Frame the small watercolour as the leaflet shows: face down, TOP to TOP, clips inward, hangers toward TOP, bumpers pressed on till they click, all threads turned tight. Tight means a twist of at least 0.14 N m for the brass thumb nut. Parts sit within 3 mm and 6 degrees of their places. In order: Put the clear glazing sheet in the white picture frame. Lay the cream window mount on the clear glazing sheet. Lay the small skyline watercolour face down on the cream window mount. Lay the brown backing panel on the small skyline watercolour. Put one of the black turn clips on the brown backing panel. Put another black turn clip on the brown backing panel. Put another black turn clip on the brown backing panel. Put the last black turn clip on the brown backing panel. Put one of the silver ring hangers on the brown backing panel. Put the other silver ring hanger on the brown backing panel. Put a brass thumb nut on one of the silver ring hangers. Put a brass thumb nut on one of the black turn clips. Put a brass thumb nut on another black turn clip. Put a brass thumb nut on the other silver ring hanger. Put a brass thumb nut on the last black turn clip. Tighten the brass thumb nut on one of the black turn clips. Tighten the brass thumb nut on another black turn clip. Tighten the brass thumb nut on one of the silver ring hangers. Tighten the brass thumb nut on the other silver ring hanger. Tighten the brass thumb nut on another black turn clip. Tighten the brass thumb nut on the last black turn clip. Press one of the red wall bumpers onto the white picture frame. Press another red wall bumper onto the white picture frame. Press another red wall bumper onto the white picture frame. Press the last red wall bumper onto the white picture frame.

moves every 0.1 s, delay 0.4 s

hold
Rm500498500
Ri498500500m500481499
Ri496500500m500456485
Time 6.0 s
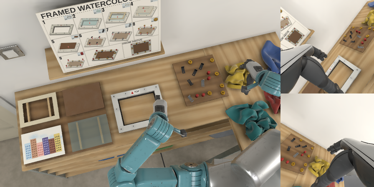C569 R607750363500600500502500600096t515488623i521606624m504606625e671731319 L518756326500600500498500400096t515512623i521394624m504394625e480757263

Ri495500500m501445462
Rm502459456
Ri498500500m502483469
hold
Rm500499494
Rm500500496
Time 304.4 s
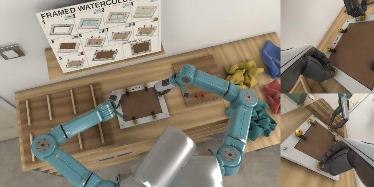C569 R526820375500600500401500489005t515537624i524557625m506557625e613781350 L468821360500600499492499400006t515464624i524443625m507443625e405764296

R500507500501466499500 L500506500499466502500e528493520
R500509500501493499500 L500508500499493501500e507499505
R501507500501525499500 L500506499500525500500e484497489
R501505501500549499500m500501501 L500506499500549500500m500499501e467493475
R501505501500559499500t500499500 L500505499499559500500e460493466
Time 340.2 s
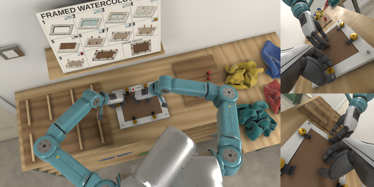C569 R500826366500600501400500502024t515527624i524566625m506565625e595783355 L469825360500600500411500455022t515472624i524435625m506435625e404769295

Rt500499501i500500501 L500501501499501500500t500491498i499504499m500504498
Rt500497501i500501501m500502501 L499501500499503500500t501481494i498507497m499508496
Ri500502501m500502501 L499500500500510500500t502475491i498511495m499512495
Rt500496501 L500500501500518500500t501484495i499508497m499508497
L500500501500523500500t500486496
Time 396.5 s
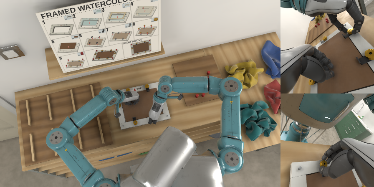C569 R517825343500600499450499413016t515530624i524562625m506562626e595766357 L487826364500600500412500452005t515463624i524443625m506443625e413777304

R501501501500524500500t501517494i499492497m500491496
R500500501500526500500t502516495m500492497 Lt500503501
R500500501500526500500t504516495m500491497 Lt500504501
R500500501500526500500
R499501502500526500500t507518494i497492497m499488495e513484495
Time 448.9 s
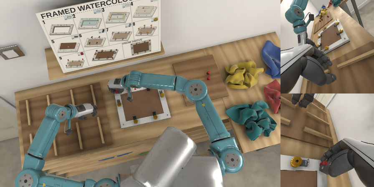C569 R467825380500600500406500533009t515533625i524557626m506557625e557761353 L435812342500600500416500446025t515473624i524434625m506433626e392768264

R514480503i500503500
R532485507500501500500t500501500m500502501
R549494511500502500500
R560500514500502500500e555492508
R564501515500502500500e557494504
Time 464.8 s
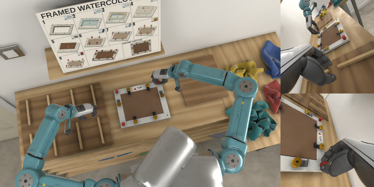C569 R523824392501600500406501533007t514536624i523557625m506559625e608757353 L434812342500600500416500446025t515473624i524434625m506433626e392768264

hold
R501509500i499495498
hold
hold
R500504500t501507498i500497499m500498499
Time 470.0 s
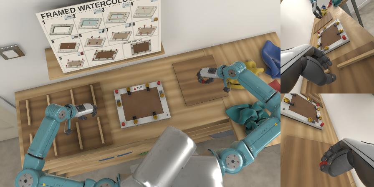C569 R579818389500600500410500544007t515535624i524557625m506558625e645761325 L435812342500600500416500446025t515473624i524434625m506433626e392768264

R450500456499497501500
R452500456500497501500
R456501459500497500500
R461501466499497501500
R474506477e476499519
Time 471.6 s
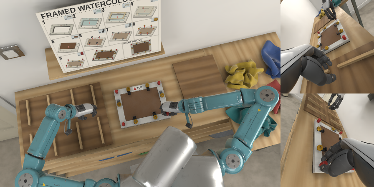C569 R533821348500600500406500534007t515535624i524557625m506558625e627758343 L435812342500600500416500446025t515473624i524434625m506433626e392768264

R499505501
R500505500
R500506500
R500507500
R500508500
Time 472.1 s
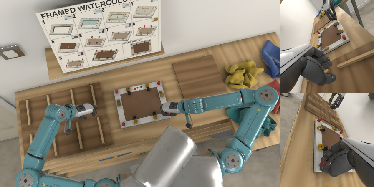C569 R533823348500600500406500534007t515535624i524557625m506558625e627759343 L434812342500600500416500446025t515473624i524434625m506433626e392768264

R501509500500500499500
R501510500
hold
hold
hold
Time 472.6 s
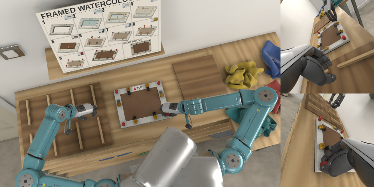C569 R533825347499600500406499534007t515535624i524556625m506557625e627760343 L435812342500600500416500446025t515473624i524434625m506433626e392768264

R500503500t501508498i499497499m500497499
R500499500t499500500i500499500m500499500
R500499500t500499500i500501500m500501500
R500499500t500499500i500502500m500502500
R500496500t500499500i500502500m500502500
R500492500t500501500i500499500m500499500
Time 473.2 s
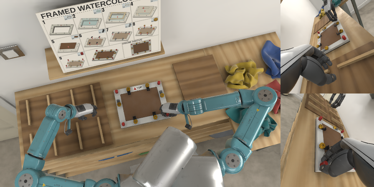C569 R533825347500600500406500534008t515534624i524556625m506557625e627761344 L435812342500600500416500446025t515473624i524434625m506433626e392768264

R500482500t500496500i500505500m500505500
R501473501t500492500i500510500m500510500
R502466501
R506466502500499500500
R519473507500497500500i500503500
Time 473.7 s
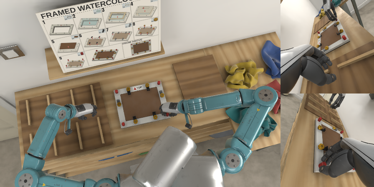C569 R533822347500600500406500534012t515532625i524558625m506559625e627760344 L434812342500600500416500446025t515473624i524434625m506433626e392768264

R535484513500494500500
R549493519500492500500
R557498522500490500500
R557500521500490499500
R551500518500491499500
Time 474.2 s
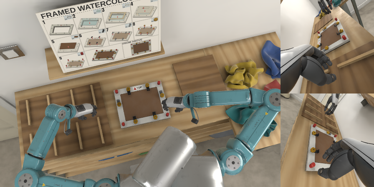C569 R539807350500600500405500531030t515524625i524569625m506569625e632753339 L434812342500600500416500446025t515473624i524434625m506433626e392768264

R538500514500493499500
R526501510500495499500
R513501505
hold
hold
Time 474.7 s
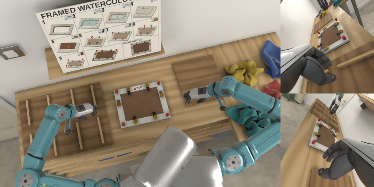C569 R566805359499600501401499516030t515524625i524569625m506569625e649759319 L435812342500600500416500446025t515473624i524434625m506433626e392768264

hold
hold
hold
hold
hold
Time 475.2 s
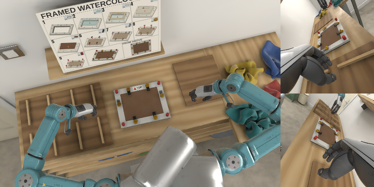C569 R571805361500600501401500513030t515524625i524569625m506569625e651760316 L434812342500600500416500446025t515473624i524434625m506433626e392768264

hold
hold
hold
hold
hold
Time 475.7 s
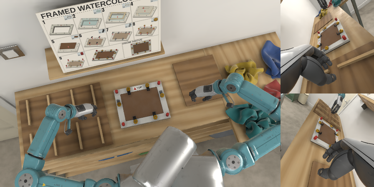C569 R571805361500600501401500513030t515524625i524569625m506569625e650760317 L434812342500600500416500446025t515473624i524434625m506433626e392768264

hold
hold
hold
hold
hold
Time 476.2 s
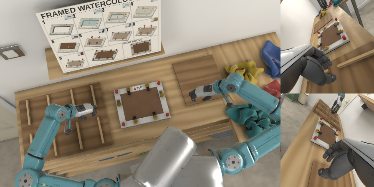C569 R571805361500600501401500513030t515524625i524569625m506569625e650760317 L434812342500600500416500446025t515473624i524434625m506433626e392768264

done
